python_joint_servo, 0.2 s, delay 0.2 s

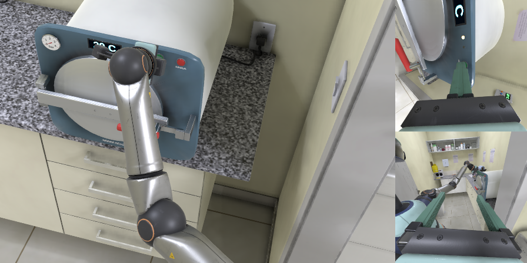R joints 59 29 3 134 -71 77 21, 268 -70 1355, 8 99 -7, 98 -9 -17, 80. L joints 77 58 -14 57 -122 85 69, 574 596 1247, 80 0 -60, 60 0 80, 0. Torso joints 388. Camera -257 359 1992, 66 10 -75, 23 -97 7
right.servo_j([1.024, 0.506, 0.053, 2.344, -1.232, 1.344, 0.373])
right.gripper.move(0.080)
left.servo_j([1.350, 1.012, -0.244, 0.991, -2.122, 1.486, 1.202])
left.gripper.move(0.000)
torso.move(0.388)

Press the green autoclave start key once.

right.servo_j([1.026, 0.507, 0.054, 2.347, -1.231, 1.344, 0.377])
left.servo_j([1.208, 1.093, -0.163, 1.140, -2.041, 1.478, 1.255])
left.gripper.move(0.040)
